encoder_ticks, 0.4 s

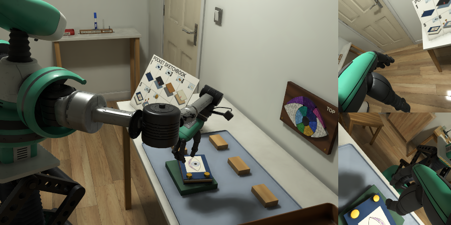R joints 100 71 -98 90 -71 115 31, 393 -408 142, 2 0 -100, -99 16 -1, 31, tips 15 24 124, 24 70 125, 6 70 125, -10 40 66, -21 39 60. L joints 7 76 51 113 84 -104 12, 383 457 387, 0 0 -100, -100 0 0, 96, tips 15 12 123, 21 -106 124, 4 -106 125, -13 -107 122, -28 -104 102. Torso joints 222. Base. Camera -329 -978 771, 66 60 -45, 69 -72 3
3189,2852,928,3067,1235,3354,2398,31,15,24,124,24,70,125,6,70,125,-10,40,66,-21,39,60,2125,2911,2623,3331,3003,865,2184,96,15,12,123,21,-106,124,4,-106,125,-13,-107,122,-28,-104,102,222,0,0,2048

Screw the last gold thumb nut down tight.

3551,2802,571,3170,1269,3360,2227,31,15,23,124,24,71,126,7,71,125,-10,40,66,-21,39,60,2123,2913,2624,3331,3004,866,2185,96,15,12,123,21,-106,124,4,-106,125,-13,-107,122,-28,-104,102,222,0,0,2048
